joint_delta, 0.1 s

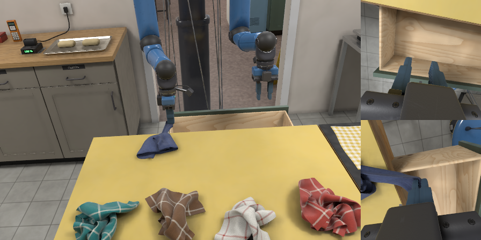R joints -15 3 95 -1 -95 105, 453 -118 825, 4 0 -100, -100 0 -4, 3. L joints 10 -7 117 1 -102 -10, 412 268 890, 13 0 -99, -1 -100 0, 34. Torso joints 741. Base. Camera 1581 -21 1547, -84 -4 -54, -1 100 -7

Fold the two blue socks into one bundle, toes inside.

R498496502509481503497 L502498503501500499500 B500500500
